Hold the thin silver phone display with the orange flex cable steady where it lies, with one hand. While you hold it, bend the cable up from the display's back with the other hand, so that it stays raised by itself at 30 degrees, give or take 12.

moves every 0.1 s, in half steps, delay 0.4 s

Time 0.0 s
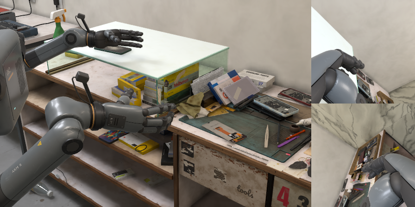C526 R494611482549509587584525451096t517487622i529606624m506607625r482607621e383657434 L472612626576500435435487425096t517513622i529394624m506393625r482393621e340649644

hold
Lt507496501i500497499m500499500
Lt537474501i501488494m500491498r500496499
Lt558444488i503473483m500475493r499487495
Lt550419467i504469477m500467487r497473485
Lt510413454i503477481m500471484r497470480
Lt482437463m500479484
Lt481471483i501494494m500491491
Lt491493497i500498498m500499499
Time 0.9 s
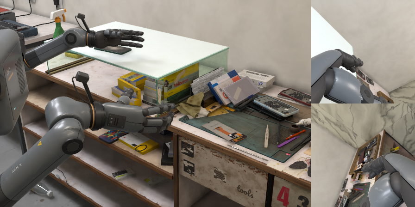C526 R494611482548509587584525451096t517487622i529606624m506607625r482607621e383657434 L472612626576500435435487425090t555489623i530383618m506382623r481388619e340649644

Lt496508508i498521516m500521514r501509507
Lt490522513i494557527m500573516r505549521
Lt479534511i492579520m500598482r508589500
Lt468543500i494566505m500576455r507585462
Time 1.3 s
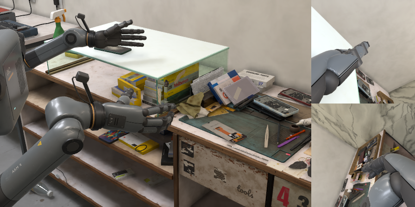C526 R494611482548509587584525451096t517487622i529606624m506607625r482607621e383657434 L472612626576500435435487425029t565401576i533362603m506350604r478358600e340649644

Lt472534496m500532457r503549448
Lt483520494
Lt489509494i500503499
Lt491504495i500496501m500500498r500500497
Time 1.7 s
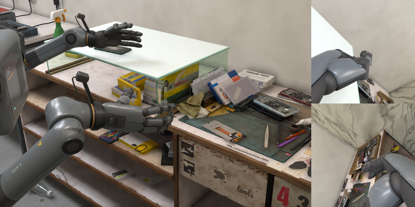C526 R494611482548509587584525451096t517487622i529606624m506607625r482607621e383657434 L472612626576500435435487425000t553420588i527414628m506424618r484411619e340649644

Rm500498500 Lt491503496i500495502m500500499
Rm500481499r501490501 Lt491503495i501490504
Rm500456486r504458495 Lt491504496i501491504
Ri500499500m500445464r505437468 Lt492504495i501491504
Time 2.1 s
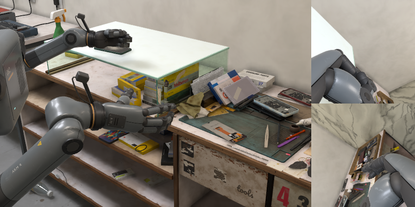C526 R494611482548509587584525451096t517487622i529606624m506607625r482607621e383657434 L472612626576500435435487425000t535452586i523460621m506456576r487460568e340649644

Rm500459458r503450449 Lt492504496i501490505
Rm500482470r501478455 Li500494502
Lt497500498i500497501
Rm500499494r500500492
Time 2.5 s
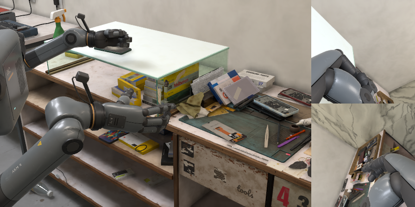C526 R494611482548509587584525451091t517487622i529606624m506584622r484590622e383657434 L472612626576500435435487425000t535454586i523464618m506456575r487460567e340649644

Ri500499501m500500495
R502502500509498505500t500506502i499489502 L501496492490504499500t499499499
R506508501524492515500t500511502i498484500 L501488478474510500500i500501500
R515514504544488526500t500512501i499487498 L501482464456516502500t499499500
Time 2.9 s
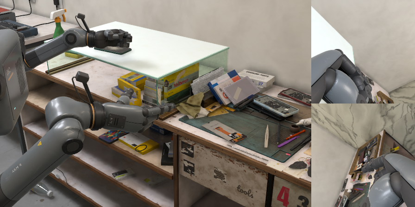C526 R494611482548509587584525451071t517487622i529605624m506544580r487540570e383657434 L472612626576500435435487425000t526457582i524453624m506456575r487460567e340649644

R519516507559484534500t500511499i499490492 L501480449436522505500t499499500
R521516509568482541500t500510494i499489486 L500480443426526508500
R522514513572480543500t500512487i499489487 L500482443425528512500
R520510515572480543500t500512485i499490492e532526540 L501484445425528514500
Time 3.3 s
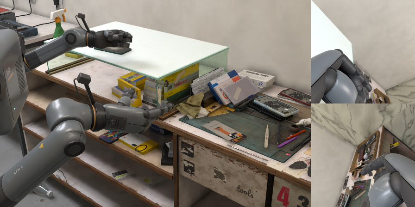C526 R494611482546504589583533455060t517492623i528594625m506544575r487540567e384658434 L472611624573494432433481429000t524457581i524452624m506456575r487460567e341649643

R521508517570480543500t500510490i500497498e532526542 L503486447426528516500
R523506519568480543500t500509495i500496499e532520540 L503488449426530518500
R525504521569480545500t500500501i500497499 L504488453428530518500
R527502523569480545500t500505499i499490498m500500498r500500498 L504490455428530520500
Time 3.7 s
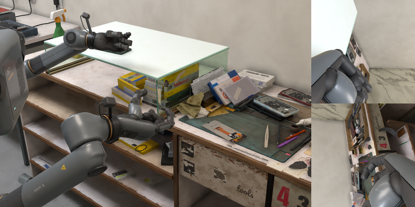C526 R498613484538472588572569491036t517509618i527578611m506544575r487540567e390662440 L471606613562462431425447461000t523456581i524452624m506456575r487460567e346655641

R530502524567480545500t500503499i500498500m500501500r500500499 L504492457429530524500
R532500526567480547500t501505498i500497499m500500499 L507494461431530526500
R532500528565480550500t500501500i500503501m500500501r500500501 L511494462431530526500
R534500530565480550500 L513494464431530526500
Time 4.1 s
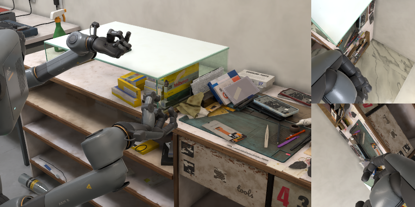C526 R503614487541442570544580541022t517519608i526572609m506544575r487540567e397667449 L472602602556436448430429512000t523456581i524452624m506456575r487460567e352661637

R537500531565480550500 L513496466431530528500
R541498533563480550500e525508551 L516498468431528530500
R541498535562480552500e525506549 L520500471431528530500
R544498538562480552500e522504543 L524502472431528530500
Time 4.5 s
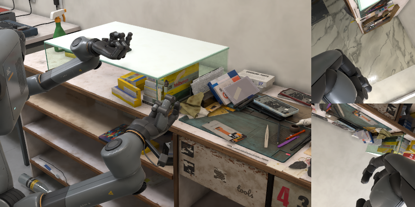C526 R511613492556430544509558581016t518523607i526568608m506544574r487540566e402670457 L473600595560425473452439563000t523456581i524452624m506456575r487460567e357665633

R546498540562480552500e520498526 L526502472431528530500
R548498544562482554500e520494513 L533504473432528532500
R550500544560484556500e523492509 L539508476432526532500
R553502547560486556500e528494524 L545512478432522532500
